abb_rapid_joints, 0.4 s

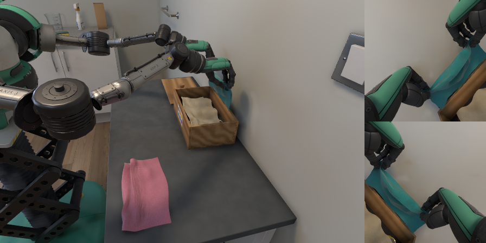R joints 92 30 -78 73 33 -45 46, 769 -109 1001, 50 -1 -87, 85 22 49, 0, tips 15 38 123, 19 53 126, 4 54 127, -12 47 122, -28 49 109. L joints 82 21 -61 69 28 -47 32, 774 71 1002, 51 -1 -86, -83 28 -49, 0, tips 13 -37 124, 18 -51 126, 3 -49 126, -13 -47 122, -28 -49 109. Torso joints 210. Base. Camera 452 -741 1312, 21 80 -56, 97 -24 2
T_ROB_R: MoveAbsJ [91.7,29.9,-78.1,73.2,33.3,-44.5,45.9], vmax, fine, tool0;
T_ROB_R: g_MoveTo 0.2;
T_ROB_R: Set_thumb [15.0,38.0,123.1];
T_ROB_R: Set_index [19.5,53.0,125.6];
T_ROB_R: Set_middle [3.8,53.5,126.6];
T_ROB_R: Set_ring [-12.4,47.3,121.5];
T_ROB_R: Set_little [-27.6,49.2,109.1];
T_ROB_L: MoveAbsJ [82.0,21.3,-60.8,68.9,28.0,-47.1,31.9], vmax, fine, tool0;
T_ROB_L: g_MoveTo 0.0;
T_ROB_L: Set_thumb [13.5,-37.1,123.7];
T_ROB_L: Set_index [18.2,-50.9,125.6];
T_ROB_L: Set_middle [3.1,-48.6,125.7];
T_ROB_L: Set_ring [-12.9,-46.6,122.0];
T_ROB_L: Set_little [-27.9,-48.8,109.3];
Set_torso [209.8];
Set_base [0.0,0.0,0.0];

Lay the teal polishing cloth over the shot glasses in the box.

T_ROB_R: MoveAbsJ [89.0,29.9,-78.3,72.8,30.1,-42.7,47.8], vmax, fine, tool0;
T_ROB_R: g_MoveTo 0.1;
T_ROB_R: Set_thumb [17.4,57.4,115.0];
T_ROB_R: Set_index [19.5,39.5,120.0];
T_ROB_R: Set_middle [4.5,44.4,122.1];
T_ROB_R: Set_ring [-12.3,47.1,121.5];
T_ROB_R: Set_little [-27.5,49.2,109.1];
T_ROB_L: MoveAbsJ [80.1,21.5,-62.1,68.2,26.1,-44.5,34.0], vmax, fine, tool0;
T_ROB_L: Set_thumb [17.3,-59.4,114.9];
T_ROB_L: Set_index [19.3,-35.0,118.8];
T_ROB_L: Set_middle [4.5,-40.6,121.4];
T_ROB_L: Set_ring [-12.9,-46.5,122.0];
T_ROB_L: Set_little [-27.7,-49.4,109.3];
Set_base [0.1,0.0,0.0];
